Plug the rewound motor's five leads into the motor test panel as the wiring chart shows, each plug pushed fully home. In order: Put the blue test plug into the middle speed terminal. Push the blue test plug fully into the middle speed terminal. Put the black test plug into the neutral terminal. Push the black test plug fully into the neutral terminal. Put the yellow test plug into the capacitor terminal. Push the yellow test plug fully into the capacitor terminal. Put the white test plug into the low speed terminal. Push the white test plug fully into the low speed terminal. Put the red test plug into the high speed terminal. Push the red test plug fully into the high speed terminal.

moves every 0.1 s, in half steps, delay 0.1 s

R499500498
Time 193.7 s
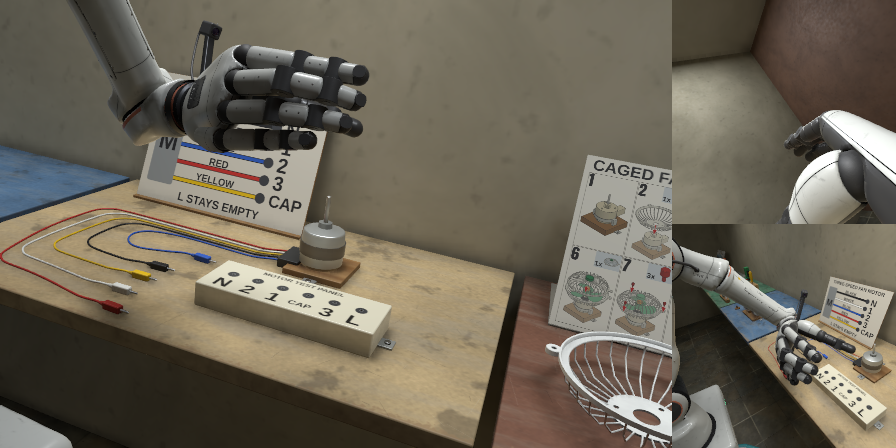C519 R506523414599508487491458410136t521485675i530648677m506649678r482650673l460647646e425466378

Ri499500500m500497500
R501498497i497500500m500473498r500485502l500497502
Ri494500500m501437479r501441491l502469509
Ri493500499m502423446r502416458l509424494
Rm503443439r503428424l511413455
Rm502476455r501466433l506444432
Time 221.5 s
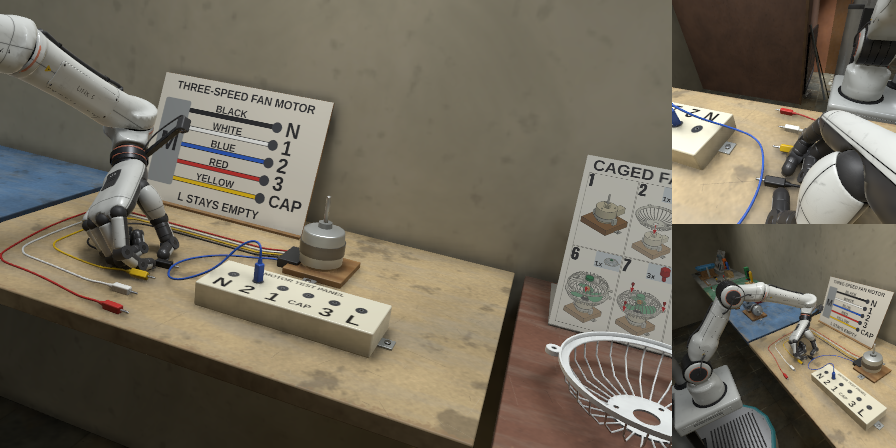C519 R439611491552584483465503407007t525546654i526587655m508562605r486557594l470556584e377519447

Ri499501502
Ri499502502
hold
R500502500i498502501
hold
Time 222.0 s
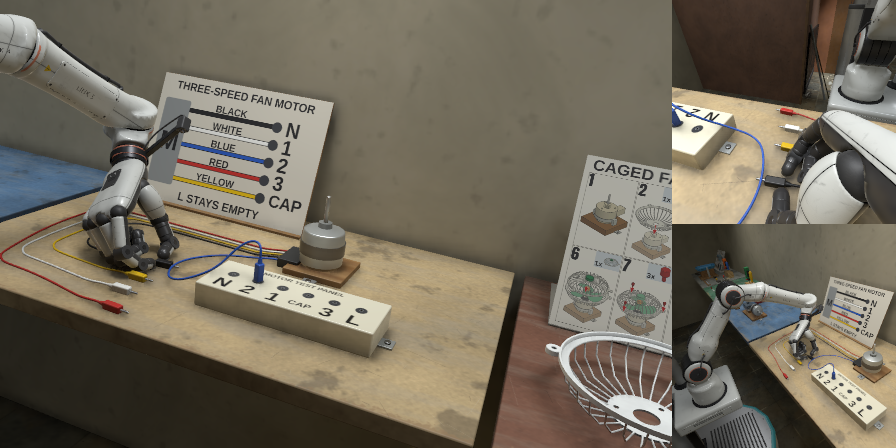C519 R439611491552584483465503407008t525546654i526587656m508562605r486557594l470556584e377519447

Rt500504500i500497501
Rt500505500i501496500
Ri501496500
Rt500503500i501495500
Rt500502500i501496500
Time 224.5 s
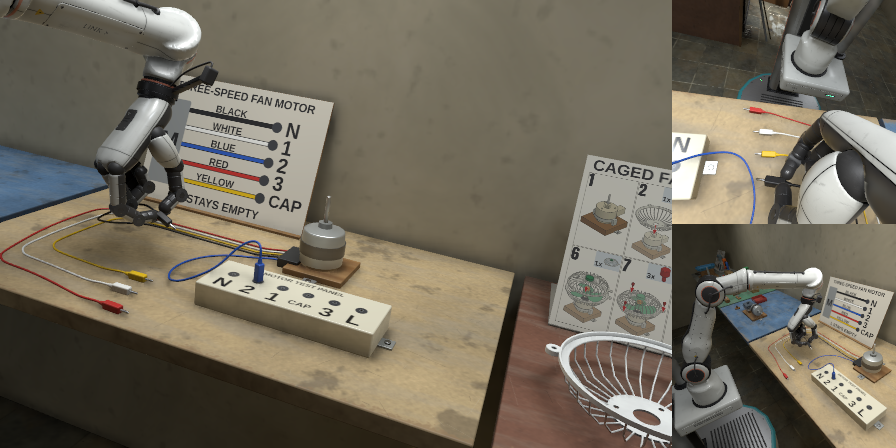C519 R440588490534593512428534439000t524552654i526580656m509564589r486561579l469559572e378507425

R523474477529520512500
R524478475529522512500
R528480473528522510500
R525484472528520510500
R525488472529520512500
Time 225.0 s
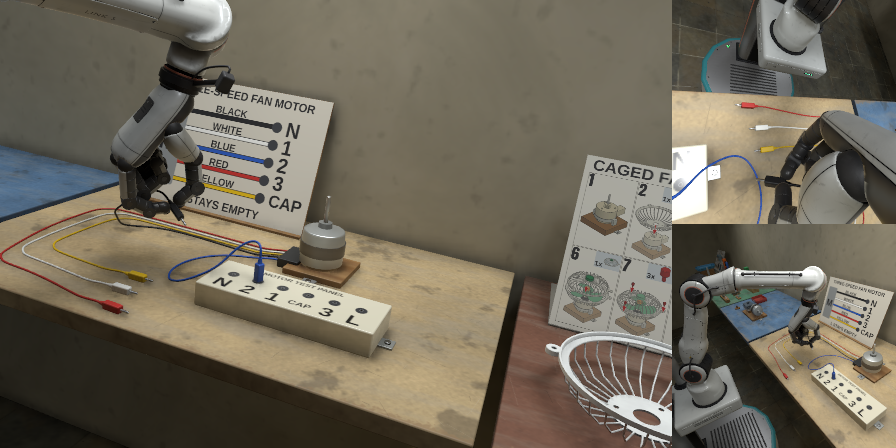C519 R447582485528591530414538466000t524552654i526580656m509564589r486561579l469559572e378503414

R527490471528522510500
R527490471528522510500
R526492469530522509500
R526494469528520510500
R526494469528520510500
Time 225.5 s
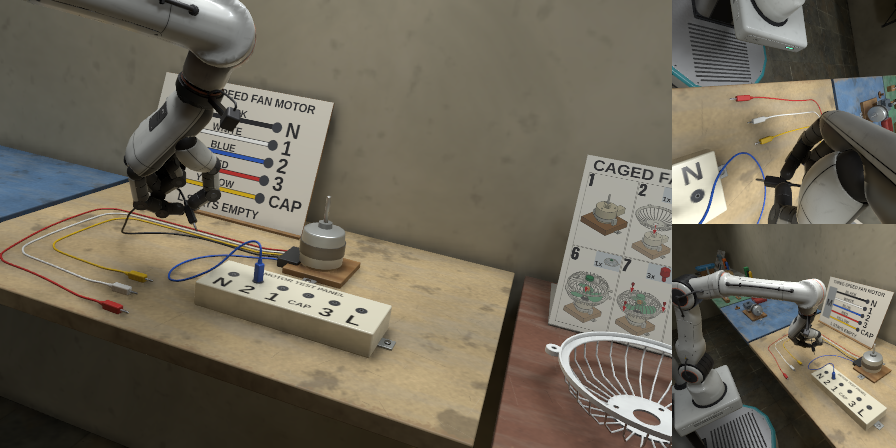C519 R454580479528583548406534495000t524552654i526580656m509564589r486561579l469559572e377501405

R526496469528522510500
R526498469528522510500
R524500470528520510500
R525500472528522510500
R527502471528522510500
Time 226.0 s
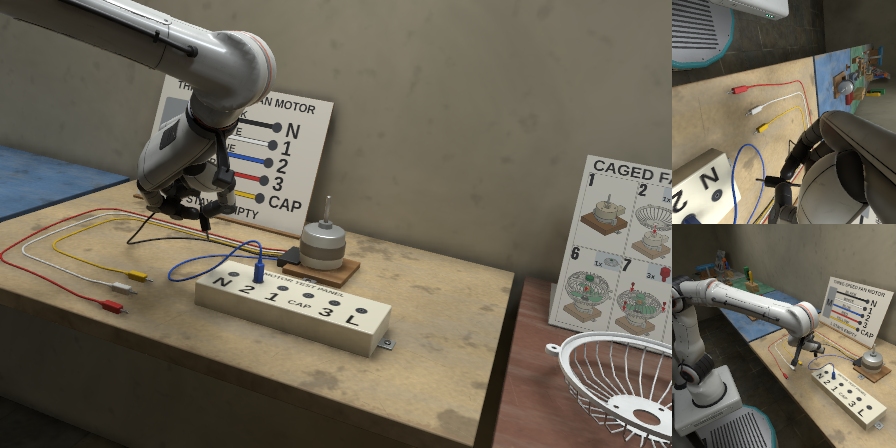C519 R462579472531571563405522523000t524552654i526580656m509564589r486561579l469559572e377500400

R524502470528522510500
R524506470528522510500
R523510473527522508500
R520520476525520509500
R518532486522518506500
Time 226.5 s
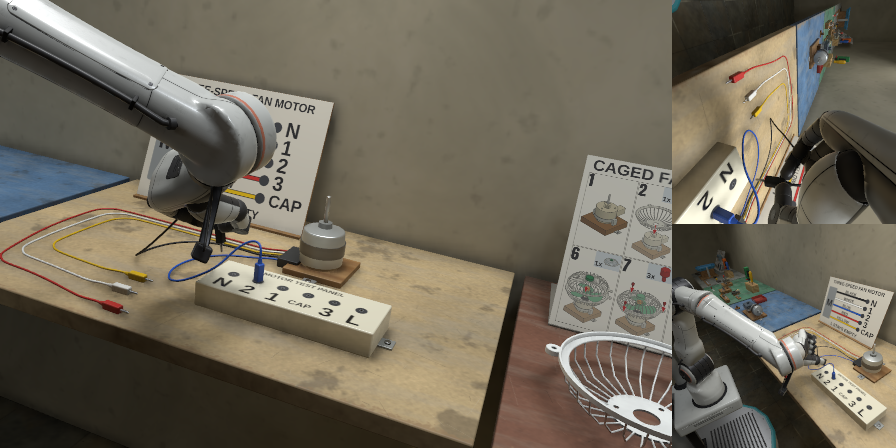C519 R469580465539557572411504545000t524552654i526580656m509564589r486561579l469559572e380501396

R517542504512510503500
R514540522
R513526531
R512510528
R506500515
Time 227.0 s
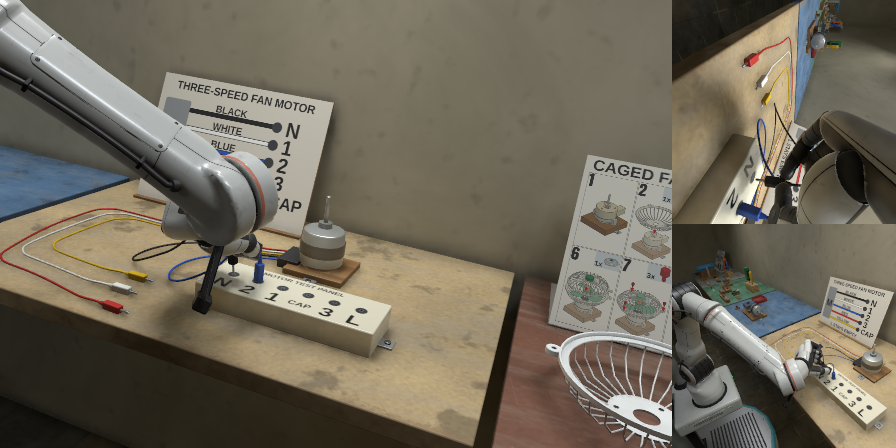C519 R474589470541554574413499549000t524552654i526580656m509564589r486561579l469559572e387504397

Rt502517492
Rt501512495i502487493r500501499l500500499
Rt501508497i502491496m500501499r499501498l500501499
Rt501506497i502493496m500500499
Rr499500500l501500500
Rm500500501
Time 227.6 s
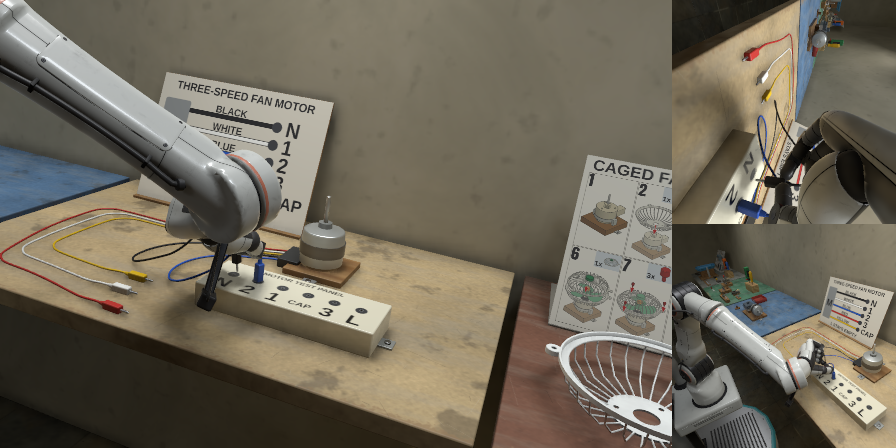C519 R474589470541554573413500549000t524552654i527580656m509565588r485562578l468560571e387504397

R496500502
hold
R498498501
hold
hold
R499502503505500507500
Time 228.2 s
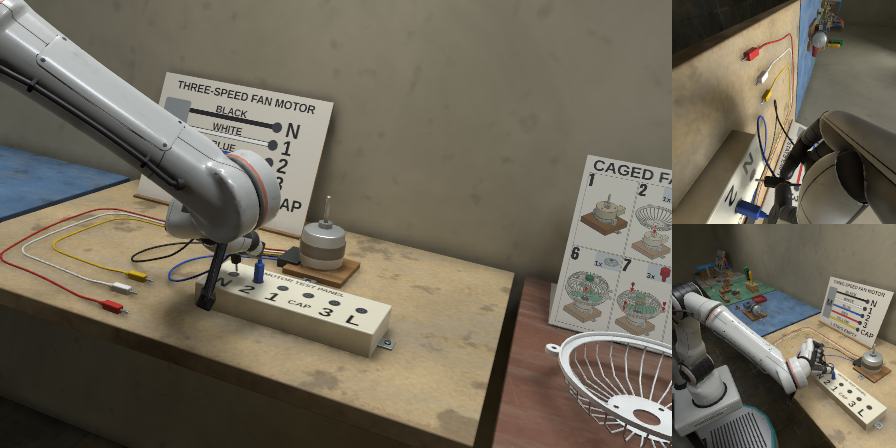C519 R474589471541554573413500549000t524552654i527580656m509565589r485562579l468560571e386503397

R499506507510500518500
R499510507509500516500t501508497i501492496m500499500l501500501
R500508504t501507497i501493496
R498508501
R498508501
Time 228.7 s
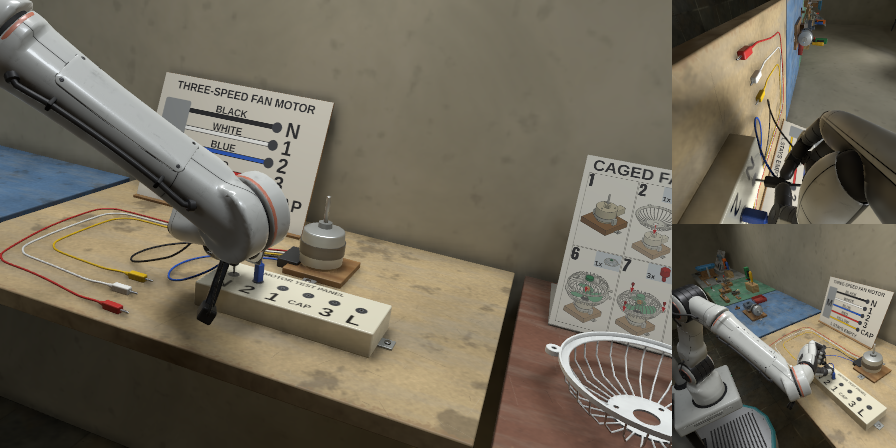C519 R473590472536553576413489549000t524552654i527580656m509564589r485562579l469560572e392506398

R498506501
Ri501492496
Rt501509497i501490495
Rt502511496i502489494
Rt502514494i502486492
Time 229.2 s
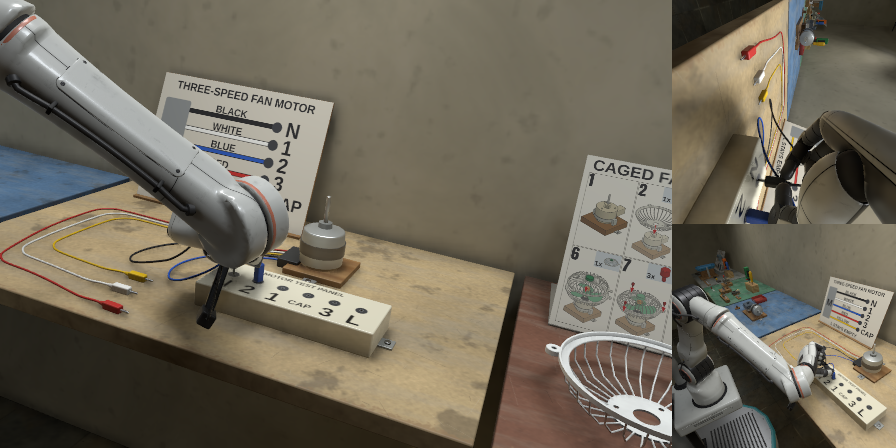C519 R473592472536553576413490549000t524552654i526580656m509564589r485562579l469560572e392506398

R500504500t503516493i503484491
R500510500t503516492i503483490
R498510501t503516493i503484491
R498508501t503517492i504483490
hold
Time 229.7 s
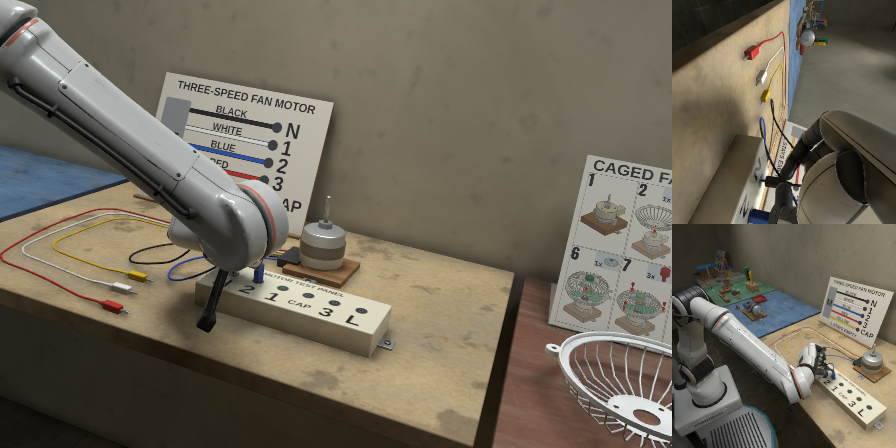C519 R473593472536553576413490549000t524553654i527580656m509564589r485562579l469560572e392506398

hold
Rt503517492i493485492
hold
hold
Rt507518491i503482489
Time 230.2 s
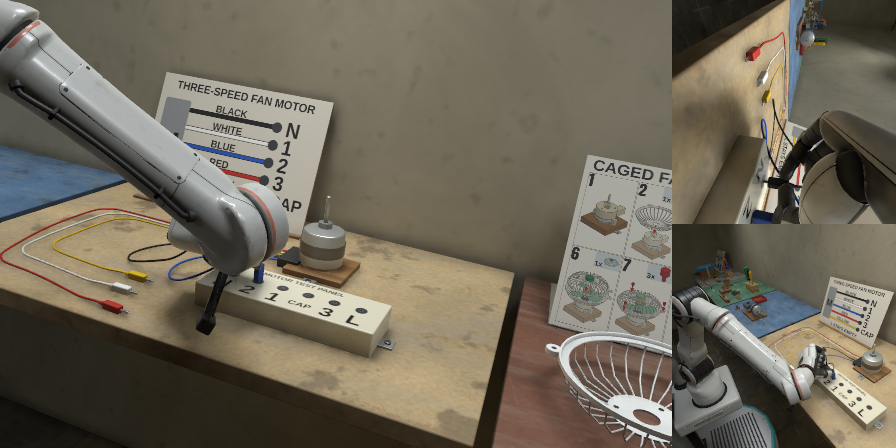C519 R473593472536554576413489549000t520553654i526580657m509564589r485562579l469560572e393506398

Rt507516492i504484490
Rt507517491i504483489
Rt505514493i500486492
Rt504515492i496486492
Rt505518491i494485491
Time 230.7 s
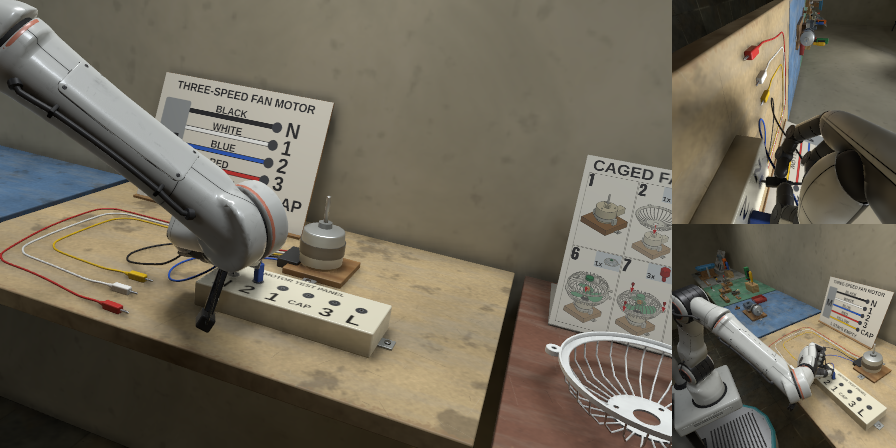C519 R473593472536554576413489549000t521553654i530579656m509564589r485562579l469560572e392506398

Rt506517491
Ri500483490
Rt505515492i499484490
Rt502506497i499494496
R498496501t501500500i501500500l500500501
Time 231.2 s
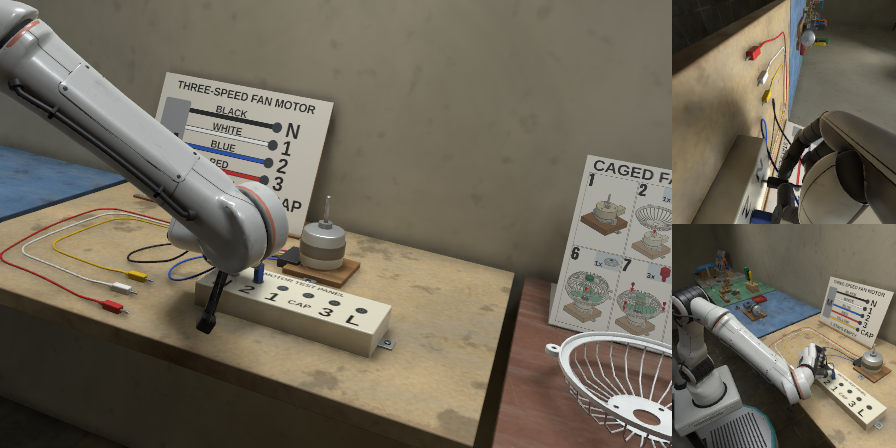C519 R473593472536554576413490549000t520552654i526579656m509564589r485562579l469560572e392506398

R498494501t501500500i504501500l500500501
Rt500499500i501502500l501500500
R501490502489500500500t500498500i501502500l501500500
R503482503477498501500t500496500i501504500
R503478503468498503500t500496499i501504500
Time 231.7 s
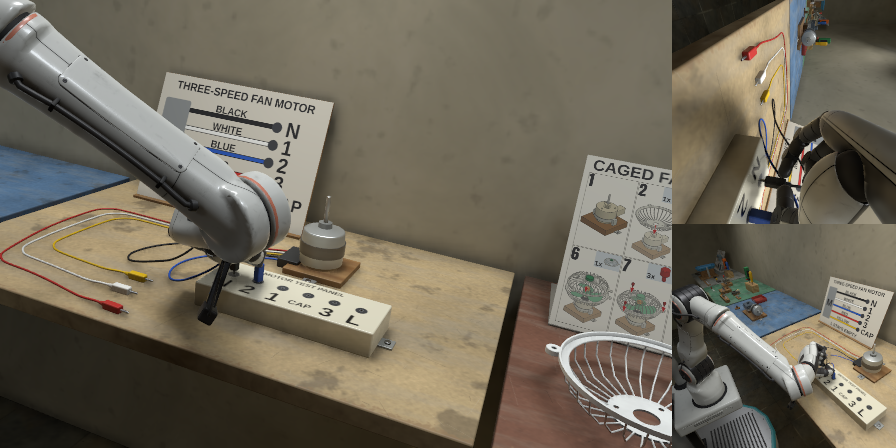C519 R474591472536560572413493549002t521550654i531583657m509564589r485562579l468560572e391505399

R503480501468500503500t501496500i499503500m500499504r500499502l500499502
R501486502478500501500t502497500i497502500m500498509r501497508l501497507
R500494500t503499501m500497511r501498506l501498505
Rt502500501i497500500m500499510r500497509l502498507
Rt501501501i497500500m500500507r500498507l500500504
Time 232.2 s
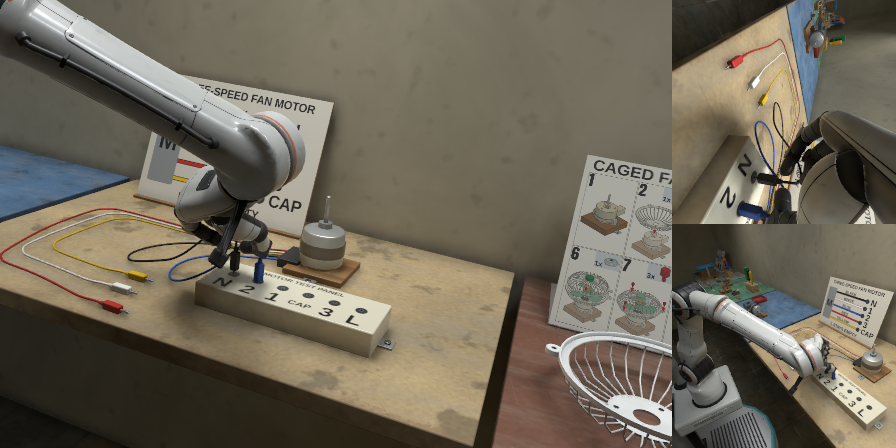C519 R474589472535571561413500549006t524546654i528586657m509561600r486559587l469557578e388504400

Rt501503500i498498500m500501505r500498507l501498506
Rt500506500i499495500l501499504
Rr500500502
Rt500504500i500495500
Rt500503500i500495500
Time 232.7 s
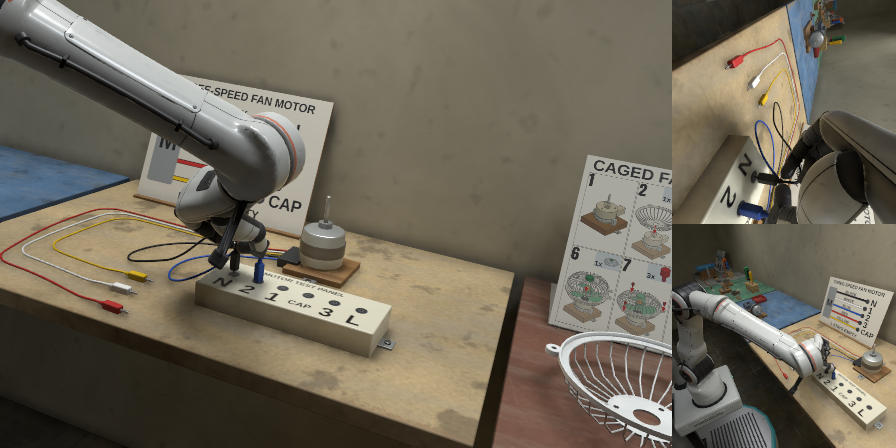C519 R474589472535571562413500549000t524552655i526581657m509562605r486557594l470555585e388504400

Rt500503500i500495500
Rt500503500i501494500
Rt500504500i501494500
Rt500504500i501494499
R500504500t500505499i500500499
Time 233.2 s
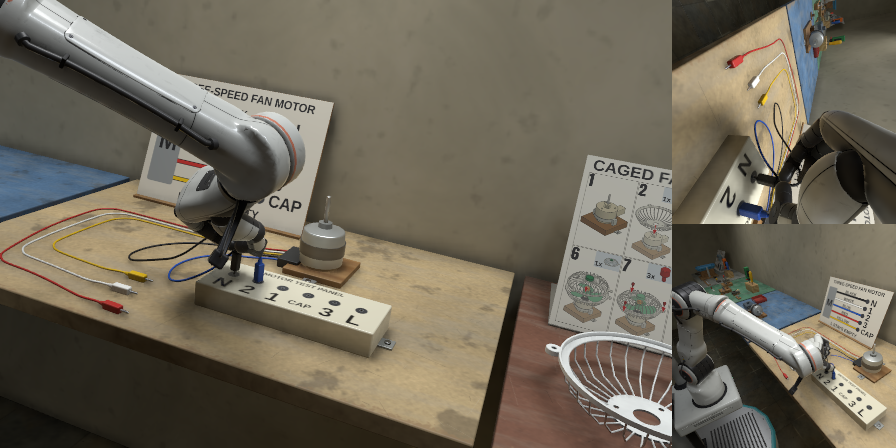C519 R474589472535571562413500549000t524555656i526575658m509562605r486557594l470555585e388504400

R500512500t501505497i501494496r500500499l500500499
R500518500i501494497m500500498r500501497l500500498
R501522497m500500497r500501496l500501497
R501528497i501493498m500500496
R502532499t501506497i501493497m500500497r500500497l501501498
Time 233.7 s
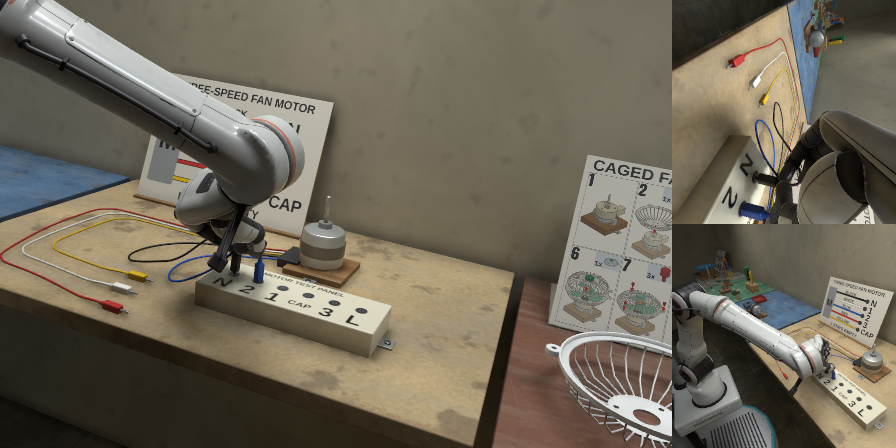C519 R474590472535570562413500549000t524556655i526576657m509562602r486558591l469556582e389505400

R502536499
R504536498t501507498i501491497m500500497r500500498l501500498
R504538498
R504536500t502508498i502490497r500501498l500500498
R504528500
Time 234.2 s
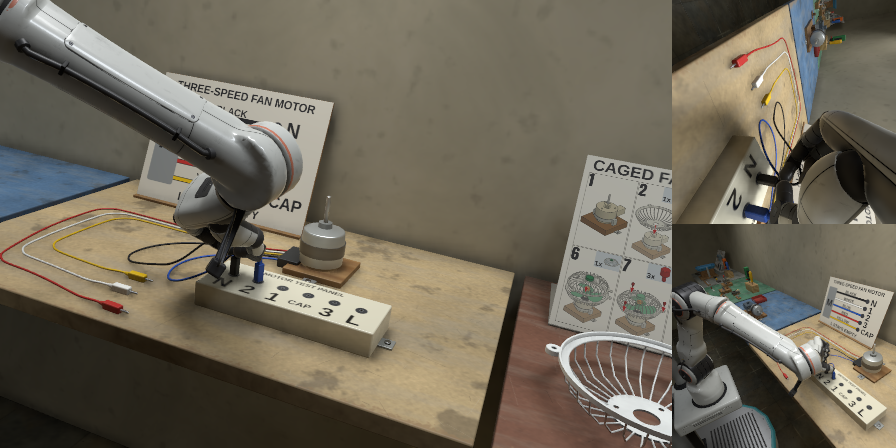C519 R474591472535570562413500549000t524556654i526577656m509562598r486558588l470557579e389505400

R504516500t502509497i502489496m500500498r500501498
R503508501
R501500502t502510495i502487494r500500498l501501499
R501498502
Rt502511494i503487493m499500498r499501498l500501498
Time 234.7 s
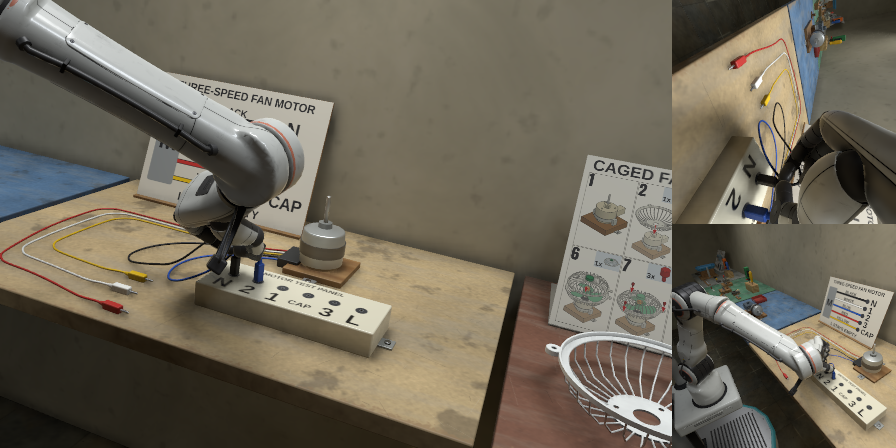C519 R474591472534571561413500549000t524556655i526576657m510562597r486558586l470557578e389505400

hold
Rt502512493i503486492m500501498
hold
R501502497t501513493i500485491r500500499
Rt500509495i496490494m500499502r500500501l501499501
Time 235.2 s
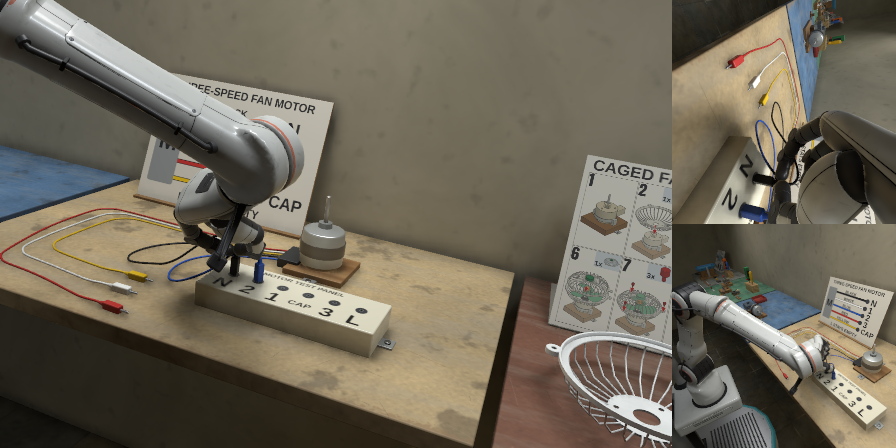C519 R474590472534571562413499549000t526555656i534574656m509563594r486559584l469558576e389505400

R500504496t499499498i493502498m500499507r500500504l500499502
R499500498t500489500i493515502m499499510r500500506l501497505
R496498495t501489501i496517503m499500509r500500505l501498505
R488492483497498499500i497516503m500500503l501498504
R480488469495494498500i497509502m500500502r500500503l501500503
